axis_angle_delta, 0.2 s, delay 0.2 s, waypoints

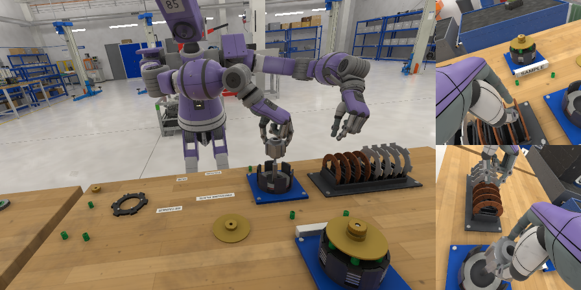R 533 240 167, -8 4 -100, 50 86 0, 30, tips 14 16 124, 14 75 125, 6 45 62, -11 43 55. L 532 429 166, 0 -37 -93, -100 0 0, 4, tips 15 -33 125, 16 -61 125, 6 -44 75, -10 -40 66. Base. Camera 1115 47 440, -91 2 -41, 7 99 -9

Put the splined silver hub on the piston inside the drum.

right position: -0.2 0.0 -2.2; rotation: -0.26 -0.96 -0.12 0.4; gripper: 1.4; thumb: 0.3 2.2 -0.4; index: 0.3 -2.3 -0.5; middle: 0.0 0.0 0.0; ring: 0.0 0.0 0.0
left position: 0.0 0.0 0.0; rotation: -0.35 -0.78 0.52 0.6; gripper: 0.4; thumb: 0.0 0.0 0.0; index: 0.0 -0.1 0.0; middle: 0.0 0.1 0.0; ring: 0.0 0.0 0.0
base: 0.0 0.0 0.0
